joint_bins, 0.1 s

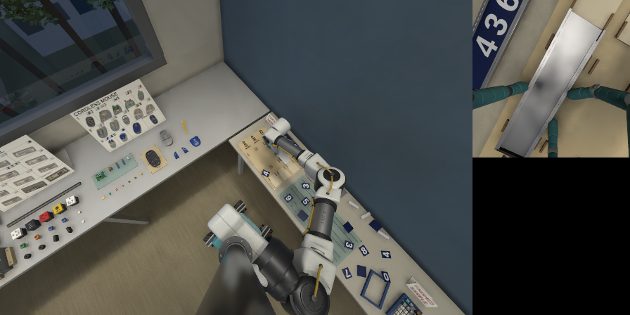R joints 78 -11 -112 68 80 -69 -85, 550 199 14, 8 -5 -100, -98 19 -9, 60, tips 0 -44 199, 25 18 192, -28 19 198. Torso joints 452. Base. Camera 21 37 1144, 26 25 -93, 69 -72 0

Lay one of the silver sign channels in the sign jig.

127 127 131 122 132 126 122 65 128 128 128 128 128 128 128 128 128 128 128 128 128
